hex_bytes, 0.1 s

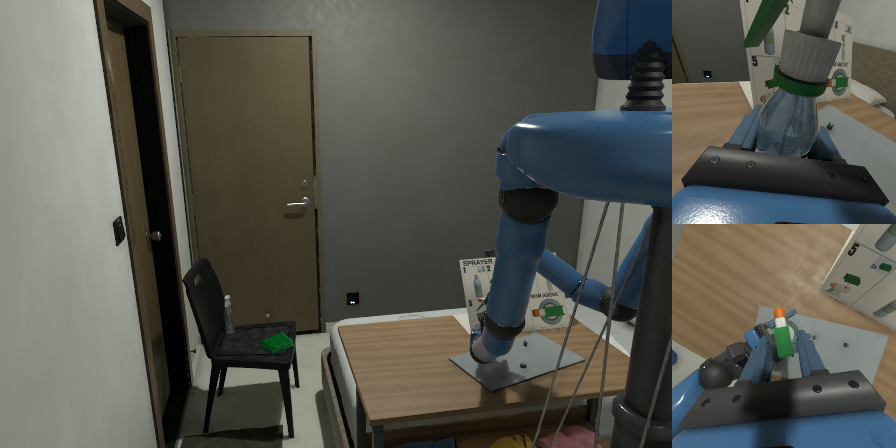R 517 698 1517, -29 92 25, 67 1 74, 36. L 520 838 1553, 36 18 92, 93 0 -37, 57. Base. Camera 1735, -1 27 96, 100 2 0

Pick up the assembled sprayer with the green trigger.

8318017878008008009D480080080080080080083A800800800
